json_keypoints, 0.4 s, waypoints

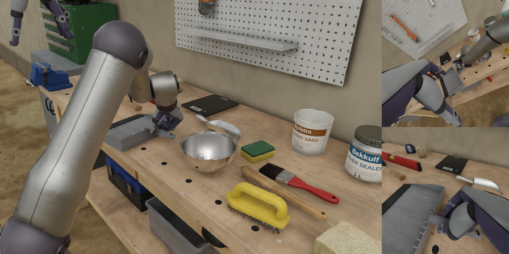R 584 -198 49, 2 52 -85, 90 -39 -22, 16, tips 13 26 137, 23 57 137, 5 59 138, -11 28 70. L 319 -36 398, 0 0 -100, -91 41 0, 106, tips 17 12 136, 28 -115 137, 5 -116 138, -18 -116 134. Camera -270 -600 516, 85 28 -44, 31 -95 0
{"right": {"points": [581.7, -261.1, 151.8, 567.7, -191.5, 53.4, 600.0, -205.3, 45.6], "thumb": [12.7, 25.6, 136.9], "index": [22.9, 57.2, 136.9], "middle": [5.5, 58.9, 138.4], "ring": [-11.0, 27.9, 70.3]}, "left": {"points": [319.2, -35.4, 517.6, 261.9, -9.5, 397.6, 376.3, -61.6, 397.6], "thumb": [16.5, 12.1, 135.8], "index": [28.4, -114.9, 137.3], "middle": [5.5, -115.6, 137.8], "ring": [-17.6, -116.1, 133.8]}}

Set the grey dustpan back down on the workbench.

{"right": {"points": [582.0, -260.3, 150.5, 570.6, -192.2, 51.4, 595.3, -202.9, 45.1], "thumb": [12.9, 24.5, 137.0], "index": [22.9, 58.2, 136.9], "middle": [5.5, 59.9, 138.4], "ring": [-11.0, 28.2, 69.9]}, "left": {"points": [319.3, -35.4, 517.6, 262.1, -9.5, 397.6, 376.4, -61.5, 397.6]}}
